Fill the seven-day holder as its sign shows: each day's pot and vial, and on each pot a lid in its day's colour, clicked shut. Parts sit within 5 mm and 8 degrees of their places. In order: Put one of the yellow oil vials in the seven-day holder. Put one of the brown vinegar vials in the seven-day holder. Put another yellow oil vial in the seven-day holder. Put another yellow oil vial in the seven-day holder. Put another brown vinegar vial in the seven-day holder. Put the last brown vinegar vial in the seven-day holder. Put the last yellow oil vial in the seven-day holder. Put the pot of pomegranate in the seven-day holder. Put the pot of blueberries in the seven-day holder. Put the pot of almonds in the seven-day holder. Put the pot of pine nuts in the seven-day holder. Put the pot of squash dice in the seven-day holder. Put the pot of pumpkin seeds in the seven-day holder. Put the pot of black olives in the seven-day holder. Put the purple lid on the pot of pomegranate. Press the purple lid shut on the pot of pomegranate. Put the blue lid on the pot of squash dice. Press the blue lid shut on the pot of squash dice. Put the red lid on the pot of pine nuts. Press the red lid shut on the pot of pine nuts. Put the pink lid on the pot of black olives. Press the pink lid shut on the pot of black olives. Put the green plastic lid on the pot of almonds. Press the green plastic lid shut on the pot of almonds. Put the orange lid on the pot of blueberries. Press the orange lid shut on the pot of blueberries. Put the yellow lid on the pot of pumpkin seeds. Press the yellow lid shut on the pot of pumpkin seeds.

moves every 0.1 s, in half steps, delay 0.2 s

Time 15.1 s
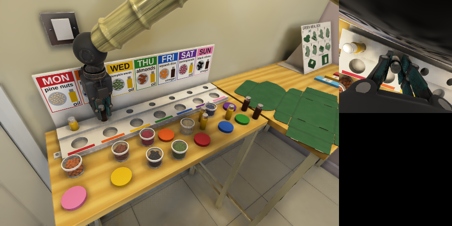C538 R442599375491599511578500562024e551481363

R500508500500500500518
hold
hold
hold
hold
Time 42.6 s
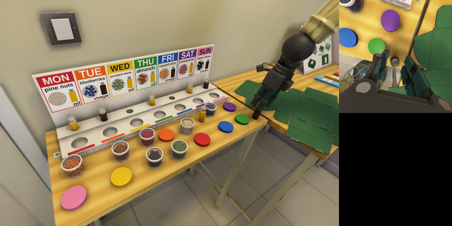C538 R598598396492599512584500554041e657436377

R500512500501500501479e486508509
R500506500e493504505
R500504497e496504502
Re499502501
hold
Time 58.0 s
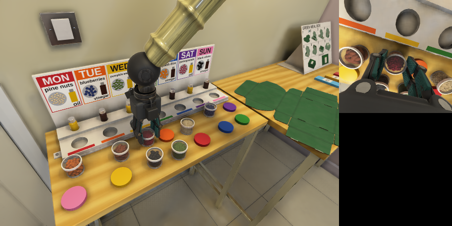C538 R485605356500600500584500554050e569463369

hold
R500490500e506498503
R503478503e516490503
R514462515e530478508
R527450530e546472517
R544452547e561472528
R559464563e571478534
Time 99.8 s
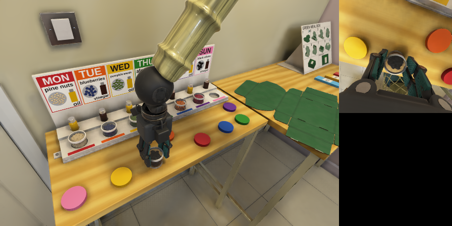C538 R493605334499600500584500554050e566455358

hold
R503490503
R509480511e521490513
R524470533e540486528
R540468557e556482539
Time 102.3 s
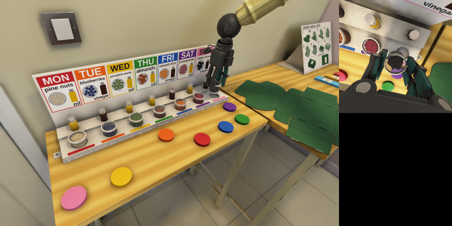C538 R558593428500600500584500554050e649461400

R501512501
hold
R499500499
hold
hold
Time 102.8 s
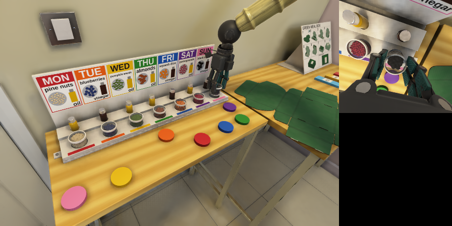C538 R560597430500600501584500554050e649463401

hold
R498496496
hold
hold
hold
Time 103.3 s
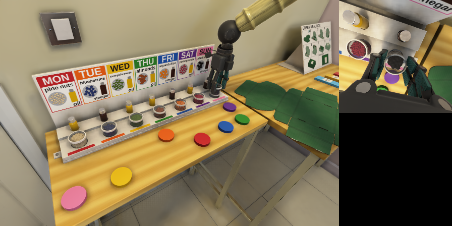C538 R559597430500600500584500554050e648463401

R499508499
R500518497
R500524497
R500526500
R500520500
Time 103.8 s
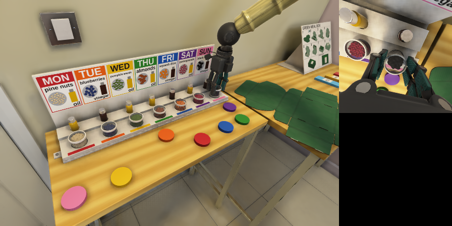C538 R559599430500600500584500554050e647464402

R501512499500500500518
R500504497
hold
hold
hold
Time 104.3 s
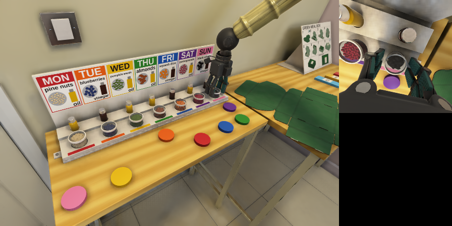C538 R559603430500600500584500554068e645466403

hold
R500488500
R501476499e515494495
R511466485e528486490
R524466470500500500507
R541480451
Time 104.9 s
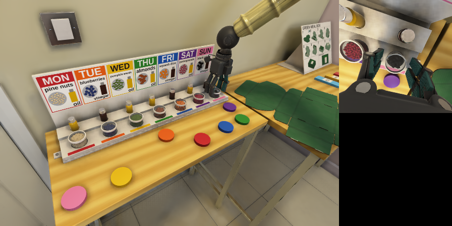C538 R559601430500600500584500554068e646465402

R553502435e537474480
R552520436e526482486
R544530448e512490492
R527528467e500496497
R512522484e493502502
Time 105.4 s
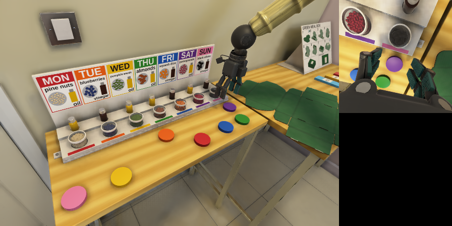C538 R572600415499600501584500554075e656457397

R503512494e495504503
Re497502503
hold
hold
R500508500
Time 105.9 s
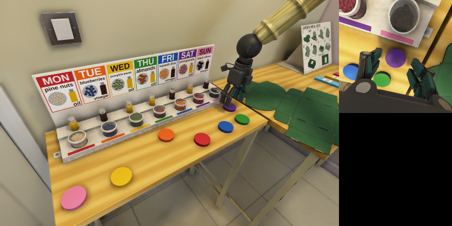C538 R574604412500600500584500554075e655458397

R500520500
R500528500e484514509
R497530500e482516511
R499524499e485512508
R500514500501500501480e490506505
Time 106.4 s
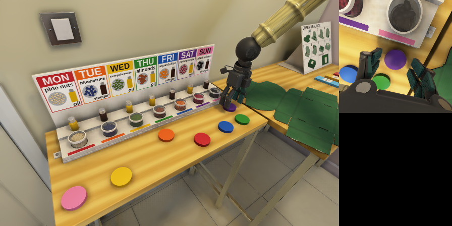C538 R574609412500600500584500554075e652460399

R501508499e496504502
Re497502500
hold
hold
hold
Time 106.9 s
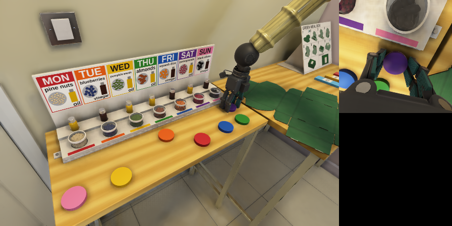C538 R575612412499600501584500554057e650461400

R499500499500500500497
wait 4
R500502500
hold
hold
R500492500
R497478500
R483456501503500500500e509480487
R465440501506500503500e503472481
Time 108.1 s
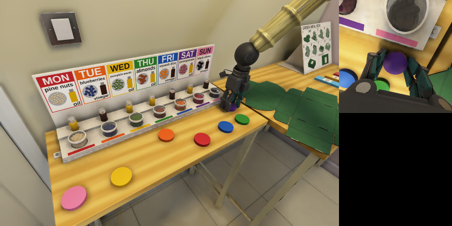C538 R574611412499600501584500554057e651461399

R438438503509500505500e479468478
R417446506510500507500e452468479
R405460507513500506500e432474480
R401470505515500508500
R407482505512500508500
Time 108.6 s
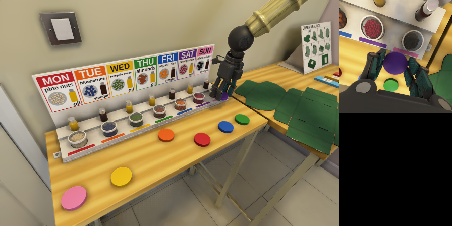C538 R559596413495600508584500554057e647454394

R422494506507500507500
R451508504504500504500
R477516501503500503500e475508501
R493510499e492506503
hold
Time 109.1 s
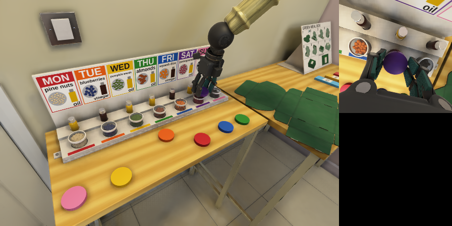C538 R539594415491598516585499553057e628451390

hold
hold
R500510500
R500518500501498501500
R497516500
R497510500
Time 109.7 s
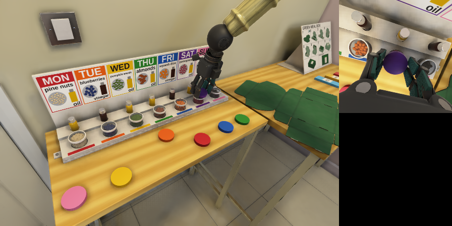C538 R539596415490598516584500554057e626452391

R497506503
R497504506497502500500
R495502506493502496500
R495502506488500492500
R496504504482498490500
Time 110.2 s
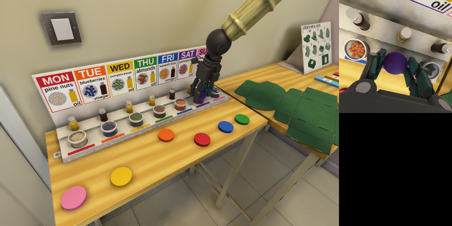C538 R538599416490598515584500554057e624455393

R496504504481500488500
R499504501485500492500
R500502500491500495510
hold
hold
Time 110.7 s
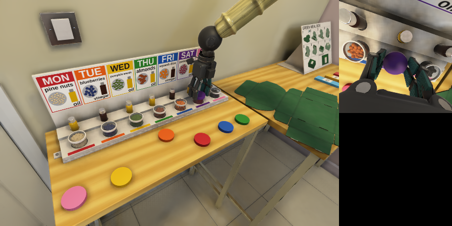C538 R537600417498600502584500554057e627463399

hold
hold
hold
R500488497
R500478497e514494499
R501480499
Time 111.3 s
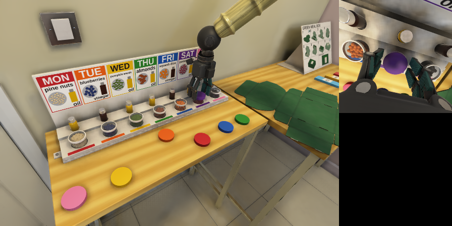C538 R538600417500600500584500554067e627463399

R501492499
R499498499
R499500499501500499460
R500498500501500499460
R500498500500500500460
